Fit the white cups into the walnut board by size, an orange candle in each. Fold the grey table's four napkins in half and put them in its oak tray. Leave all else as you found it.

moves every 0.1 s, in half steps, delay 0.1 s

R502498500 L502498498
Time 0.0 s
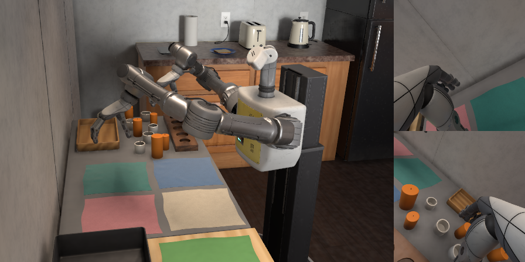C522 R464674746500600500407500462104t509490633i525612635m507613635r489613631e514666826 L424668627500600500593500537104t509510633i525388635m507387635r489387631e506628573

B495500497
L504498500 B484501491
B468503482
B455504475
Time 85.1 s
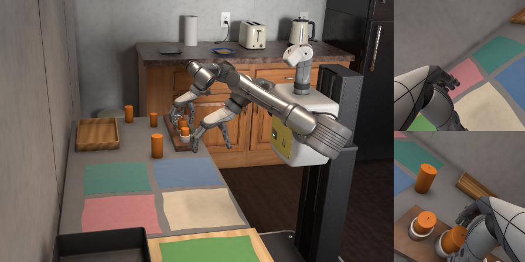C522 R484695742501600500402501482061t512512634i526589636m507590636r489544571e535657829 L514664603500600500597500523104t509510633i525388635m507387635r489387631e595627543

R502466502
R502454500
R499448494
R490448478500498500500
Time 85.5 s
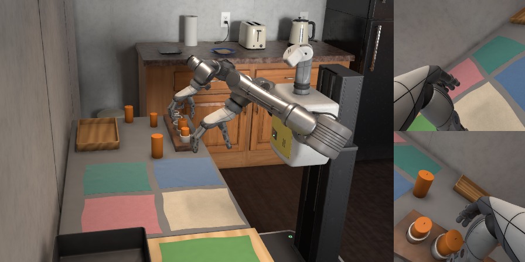C522 R484687742500600500402500482069t512509634i526593636m507593636r489544571e534654829 L514663603500600500597500523104t509510633i525388635m507387635r489387631e595627543

R480454459
R471472442500498500500
R467488431
R466498427500498502500
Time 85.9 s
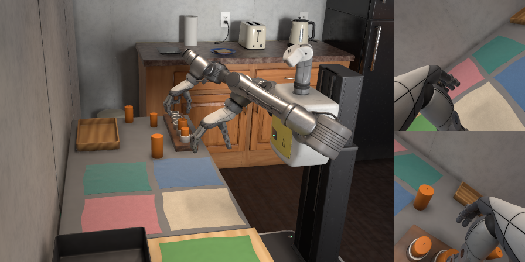C522 R479680735501600500402501481069t512509634i526593636m507593636r489544571e523655821 L514664603500600500597500523104t509510633i525388635m507387635r489387631e595627543

R466498427
R464498429498496502500
R464498429
R464498429
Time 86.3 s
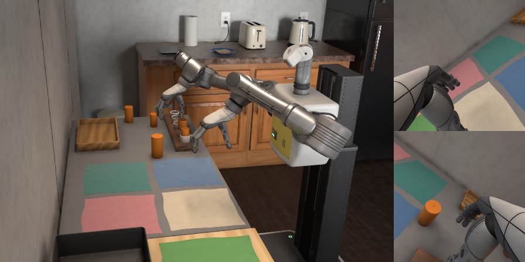C522 R472680719501600500402501479069t512509634i526593636m507593636r489544571e508659806 L514664603500600500597500523104t509510633i525388635m507387635r489387631e595627543

R466498429498498502500e456510427
R466500429e458514430
R467504433500498502500
R471522442
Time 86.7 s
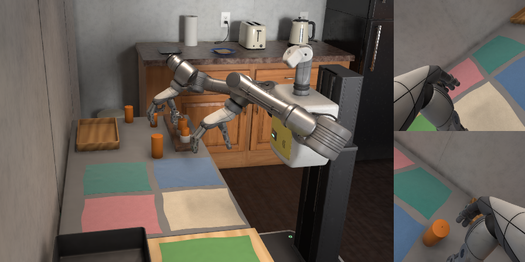C522 R464680704500600500403500478069t512509634i526593636m507593636r489544571e499660791 L514664603500600500597500523104t509510633i525388635m507387635r489387631e595628543

R478542457498498502500
R488554478
R497554494
R502546502
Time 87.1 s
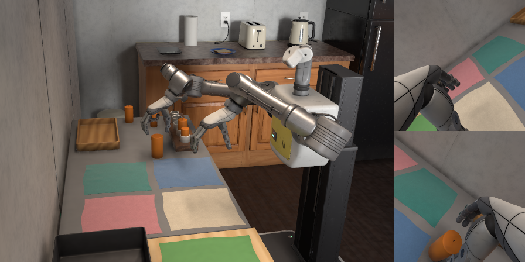C522 R458689694500600500403500477069t512509634i526593636m507593636r489544571e495664783 L514664603500600500597500523104t509510633i525388635m507387635r489387631e595628543

R503538504
R502526502
R502516502
R502506502
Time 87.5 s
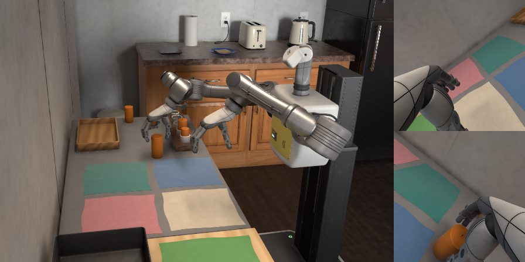C522 R459697694499600500403499477069t512509634i526593636m507593636r489544571e496669784 L514664603500600500597500523104t509510633i525388635m507387635r489387631e595628543

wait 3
Rt500501500i500499500m500498500
Rt501504500i500496500m500495500
hold
Ri500496500m500495500
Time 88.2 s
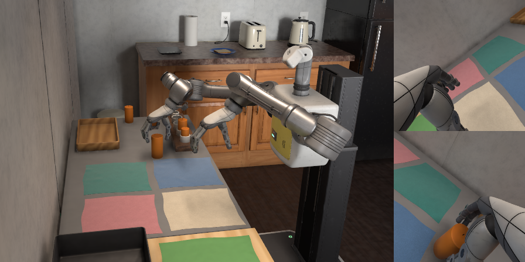C522 R459697694499600500403499477066t512510634i526592636m507591636r489544571e496669784 L514664603500600500597500523104t509510633i525388635m507387635r489387631e595628543

Rt501503500i500495500m500495500
Rt501503500i500495500m500495500
Rt501504500i500495500m500494500
Rt501504500i500495500m500494500
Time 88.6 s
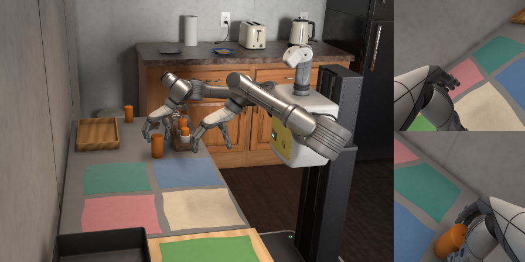C522 R459697694499600500403499477055t513514634i526586636m507585636r489544571e496669784 L514664603500600500597500523104t509510633i525388635m507387635r489387631e595628543

Rt501504500i500494500m500494500
Rt501504500i500494500m500500499
Rt500499500i500494500
Rt500501500i500499500m500498500
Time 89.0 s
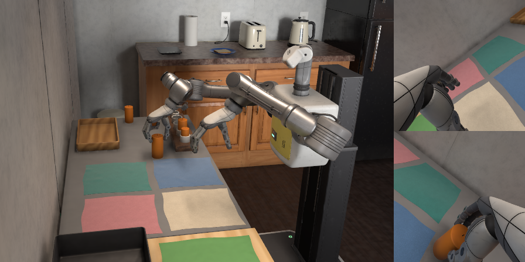C522 R459697694499600500403499477047t513517634i526579636m507581636r489544571e496669784 L514664603500600500597500523104t509510633i525388635m507387635r489387631e595628543

Rt500506499i499497499m500495499
Rt501513498i499495499m500493499r500500497
Rt501517497i499493498m500492498
Rt501516497r500500497
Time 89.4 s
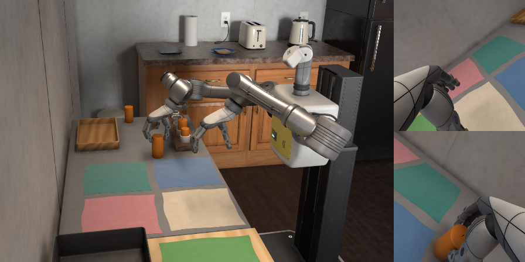C522 R459697694499600500403499477046t513517634i526578636m507580635r489544571e496669784 L514664603500600500597500523104t509510633i525388635m507387635r489387631e595628543

Rt501515498i499492499m500492498r500500497
Rt501515498i499492499r500500497
Rt501515498r500500497
Rt501515498r500501497
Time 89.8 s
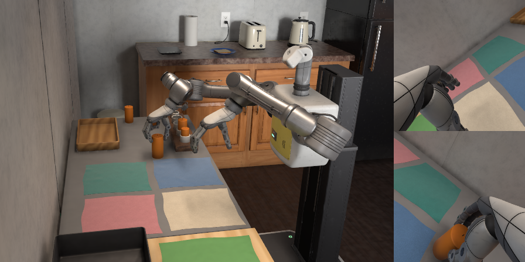C522 R459697694499600500403499477044t513518634i526578636m507580635r489544566e496669784 L514664603500600500597500523104t509510633i525388635m507387635r489387631e595628543

R500494502t501516497r500501497
R500488502t501516497r500501497
R502478502t501516498r500501498
R502468502t501515498m500492498r500501498e497492493
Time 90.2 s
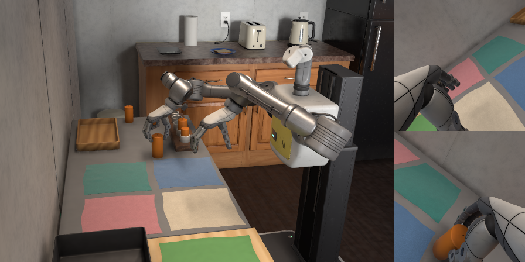C522 R458696694500600500403499477044t513518634i526578636m507580635r489545562e496669784 L514664603500600500597500523104t509510633i525388635m507387635r489387631e595628543

R502458502t501515498r500501499
R501454508t501516498r500501499
R500454524t501516498
R500458543t501516497
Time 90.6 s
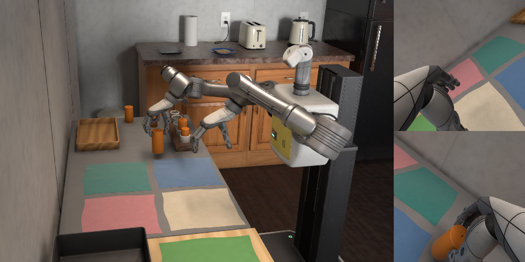C522 R459689695499600500403499477044t513518634i526577636m507579635r489546560e495665784 L514664603500600500597500523104t509510633i525388635m507387635r489387631e595627543

R501472561500502498500t501516497
R500482575t501516497
R499486580500502500500t501515498
R499486580500502500500t501515498e537498558
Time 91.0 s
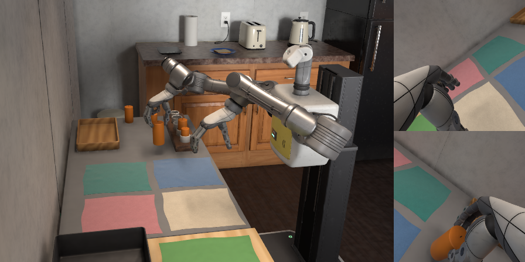C522 R458683706500600499403500478044t513519634i526578636m507579635r489546560e500662793 L514664603500600500597500523104t509510633i525388635m507387635r489387631e595627543

R500488577t501515498e539498556
R500488577502502500500t501516497e539496554
R501488579502502500500t501516497
R501486579500502500500t501516497
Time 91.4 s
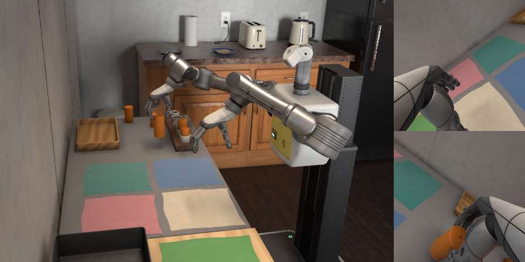C522 R458681723500600500402500479044t513518634i526577636m507579635r489546560e508660806 L514664603500600500597500523104t509510633i525388635m507387635r489387631e595627543

R505486579500502500500t500515498
R510488575t500515498
R522490573502504498500t500515498
R531492569t501516498
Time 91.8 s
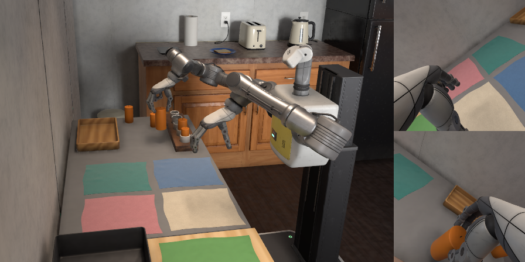C522 R458679737500600500402500480044t513518634i526577636m507579635r489546560e520658818 L514663603500600500597500523104t509510633i525388635m507387635r489387631e595628543

R544494563t501516497
R554494559t500516497
R556496550500500500500t500516497
R554496541t500515498
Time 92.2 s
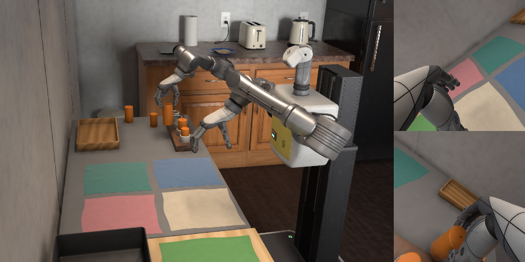C522 R465678751500600500402500481044t513518634i526577636m507579635r489546560e535651829 L514664603500600500597500523104t509510633i525388635m507387635r489387631e595628543

R549496534t500515498
R542498529t500515498
R531504523t500516498
R521508514t500516498
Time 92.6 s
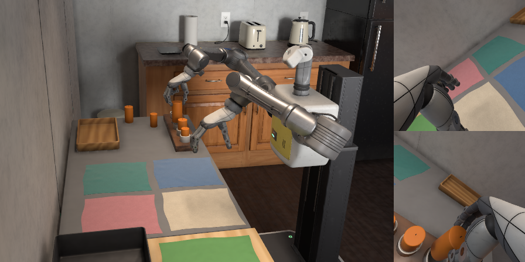C522 R477678760500600500402500481044t513518634i526577636m507579635r489546560e553638834 L514663603500600500597500523104t509510633i525388635m507387635r489387631e595628543

R514512508t500516497
R507510503t500516497
R502504502t500516497
Rt500515498
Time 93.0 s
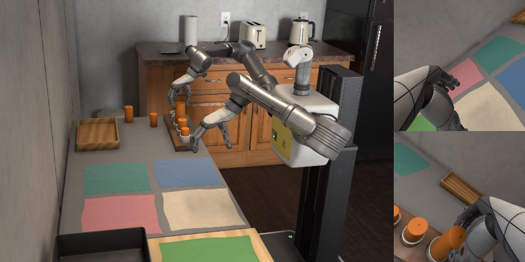C522 R479680762501600500402501481044t513518634i526577636m507579635r489546560e560630834 L514664603500600500597500523104t509510633i525388635m507387635r489387631e595628543

Rt500515498
Rt500516498
Rt501519496i499492498m500491497
R504496499500500502500t501524495i499489498m500488497
R504496499501500504500t501524494i499489497m499488496
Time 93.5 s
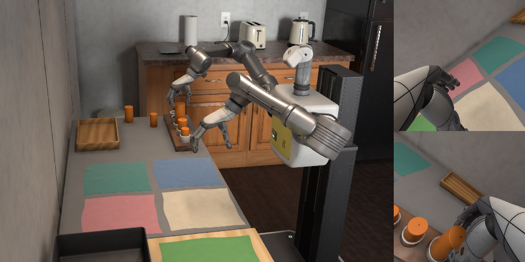C522 R479681762501600500402501481044t513518634i526577636m507579635r489546560e560630834 L514663603500600500597500523104t509510633i525388635m507387635r489387631e595628543

R504494497503500506500t501524494
R504494497505500505500t501524495i498488497
R504494499503500506500t501524495
R504494499503500504500t501524495
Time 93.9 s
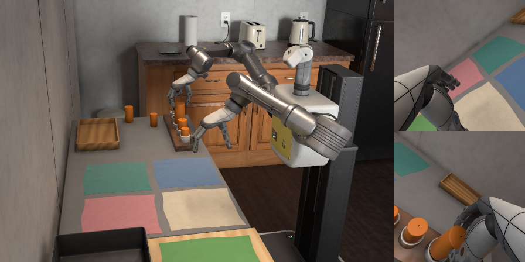C522 R479680762497600502402498481043t513519634i526577635m506579635r489546560e560630834 L514663603500600500597500523104t509510633i525388635m507387635r489387631e595628543

Rt501524495
Rt501524495
Rt501524495
Rt501524495
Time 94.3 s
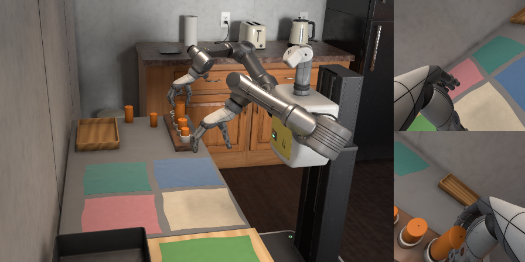C522 R479680762496600503402497481043t513519634i526577635m506579635r489546560e560630834 L514664603500600500597500523104t509510633i525388635m507387635r489387631e595628543

Rt501524495
R504498501t501524495
Rt500524495i499489498
R505498503t500524495
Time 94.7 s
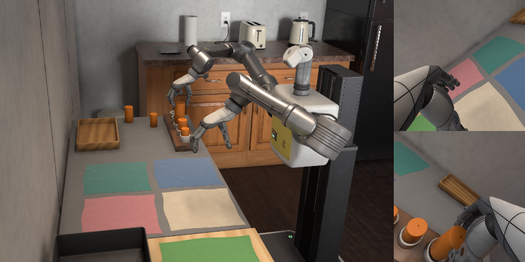C522 R479680762496600503402497481043t513519634i526577635m506579635r489546560e560630834 L514664603500600500597500523104t509510633i525388635m507387635r489387631e595628543

R505500503t500524495
R504502501t500524495
R504504499t500524495
R502508502t500524495
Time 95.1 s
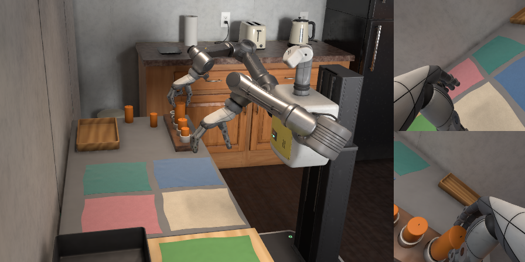C522 R479680762496600503402497481043t513519634i526577635m506579635r489546560e561628834 L514663603500600500597500523104t509510633i525388635m507387635r489387631e595628543

R502514502t500524495
R504518501t500524495
R504518499t500524495
R502518500t500524495m501488497
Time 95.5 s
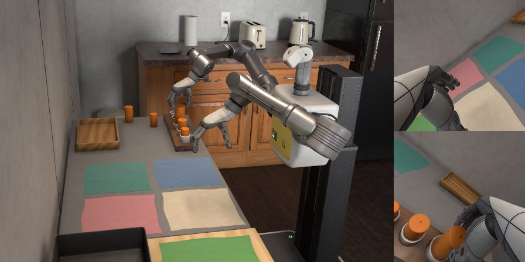C522 R480684762496600503402497481043t513519634i526577635m506579635r489546560e560629834 L514664603500600500597500523104t509510633i525388635m507387635r489387631e595628543

R502518500t500524495
R504518501t500524495
R504516501t500524495m499488496
R504510501t500524495
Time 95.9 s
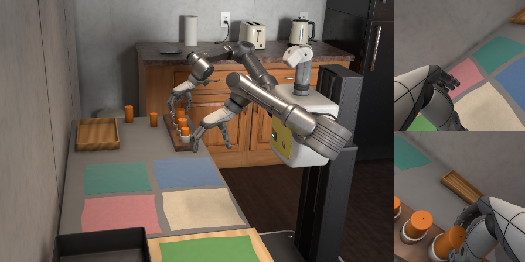C522 R480689762496600503402497481043t513519634i526577636m507579635r489546560e560630834 L514664603500600500597500523104t509510633i525388635m507387635r489387631e595628543

R502506500t500524495
Rt500524495
Rt500524495
Rt500524495
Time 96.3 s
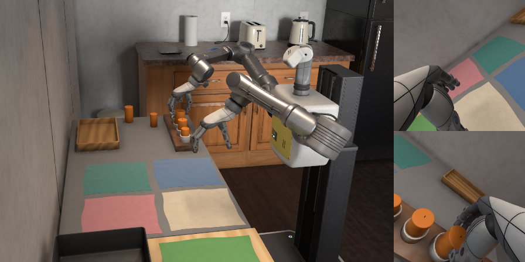C522 R480690762496600503402497481043t513519634i526577636m506579635r489546560e559631834 L514663603500600500597500523104t509510633i525388635m507387635r489387631e595628543

Rt500524495
Rt500524495
R504500501t500518497i499491498m500491497
Rt500506499i499497499m500497499
Rt500499500i500501500m500501500
hold
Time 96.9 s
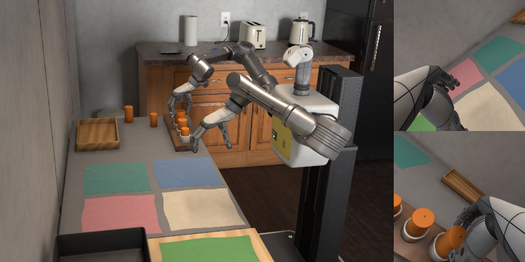C522 R480690762496600503402497481046t513518634i526578635m507580635r489546560e559631834 L514664603500600500597500523104t509510633i525388635m507387635r489387631e595628543

Rt500499500i500501500
Rm500501500
Rt500497500i500503500m500503500
Rt499494500i500508500m500507500r500499503
Rt499492500i500511500m500509500r500498506
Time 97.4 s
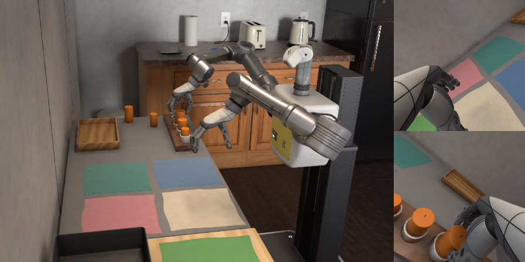C522 R480690762496600503402497481051t513516634i526581636m507583635r489546560e559631834 L514664603500600500597500523104t509510633i525388635m507387635r489387631e595628543

Rt499496500i499508500r500497507
Rt500499500r500498507
Rr500499505
Rt500501500
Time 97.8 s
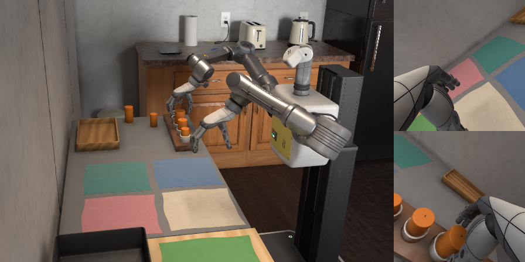C522 R480690762496600503402497481064t512510634i526590636m507591635r489543569e559631834 L514664603500600500597500523104t509510633i525388635m507387635r489387631e595628543

hold
Rr500500501
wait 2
R502492500t501503500i500497500m500497500
R502484500t500506500
R502476502t500501500i500499500m500499500
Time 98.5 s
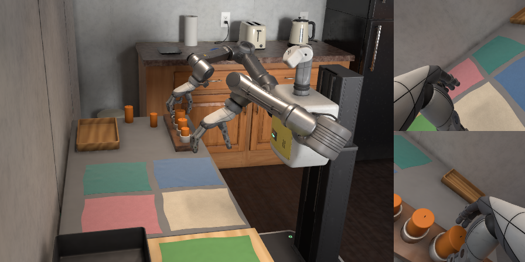C522 R480690762496600503402497481063t512511634i525590636m507590635r489543571e559631834 L514664603500600500597500523104t509510633i525388635m507387635r489387631e595628543

R502468502t500502500i500499500m500499500
R500456502t500499500m500499500
R495450505
R477454517498504500500
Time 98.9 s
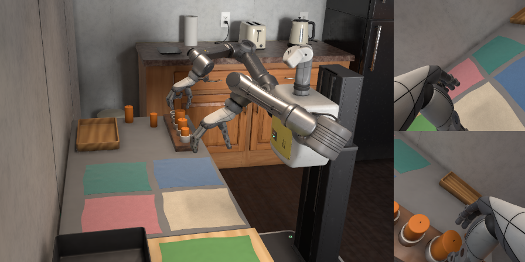C522 R479683762496600503402497481058t513514634i525588636m507588635r489543571e560629834 L514664603500600500597500523104t509510633i525388635m507387635r489387631e595628543

R460466528498506498500
R446482537498508498500
R440494540500508498500t500501500
R438500540500508500500
